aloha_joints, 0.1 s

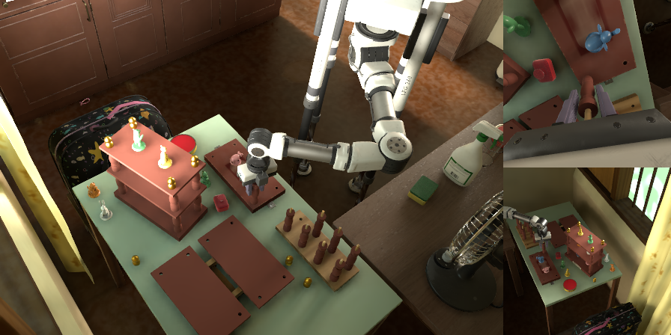R joints -29 82 94 110 -82 -89 -126, 656 -211 98, -1 0 -100, -71 71 0, 33. Torso joints 665. Base. Camera 1466 -3 1276, -59 -17 -79, -33 94 5
[-0.501, 1.434, 1.642, 1.915, -1.425, -1.549, -2.204, 0.30, 0.665, 0.000, 0.000, 0.000]

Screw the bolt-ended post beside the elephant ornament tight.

[-0.503, 1.412, 1.627, 1.917, -1.408, -1.569, -2.541, 0.00, 0.665, 0.000, 0.000, 0.000]
